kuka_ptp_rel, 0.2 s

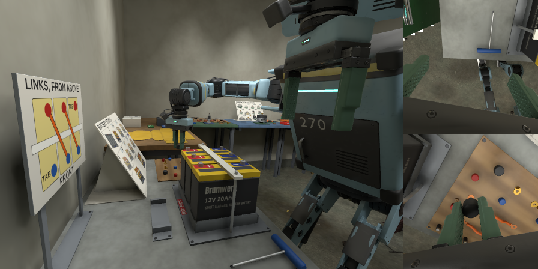R joints 125 68 -107 104 90 -79 -1, 480 -395 145, 0 0 -100, 61 -80 0, 21. L joints 139 40 -93 105 109 -96 46, 470 176 334, -1 0 -100, -34 -94 0, 110. Torso joints 395. Base. Camera 751 364 352, -44 -88 -19, -90 44 5

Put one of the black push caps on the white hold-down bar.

R: PTP_REL {A1 2.91, A2 -1.41, A3 2.98, A4 2.32, A5 2.29, A6 -5.09, A7 3.34}
R: GRIP(0.0)
